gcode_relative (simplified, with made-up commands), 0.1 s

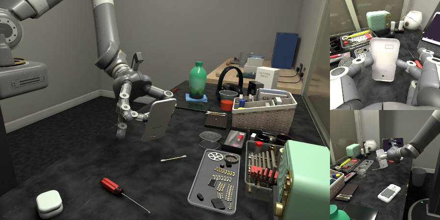R 78 -534 864, -44 -80 -40, -87 49 -3, 57, tips 0 -42 165, 30 95 176, 0 38 163, -30 103 174. Camera -440 -765 1089, 87 35 -34, 39 -92 4

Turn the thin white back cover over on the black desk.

G91 G1 X4.7 Y8.1 Z-3.4 A-4.5 B2.3 C0.9 S41.3
